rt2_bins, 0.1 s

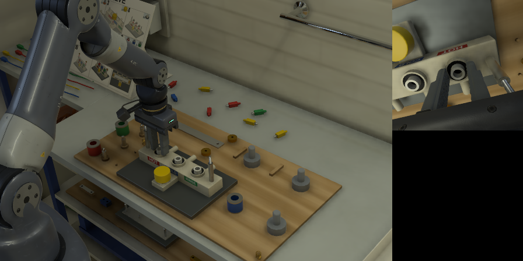R 506 161 835, 0 0 -100, -15 99 0, 27. Base. Camera -160 -925 1768, 48 66 -57, 78 -62 -7

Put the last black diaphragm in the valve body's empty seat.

0 128 128 133 128 128 128 179 128 128 128
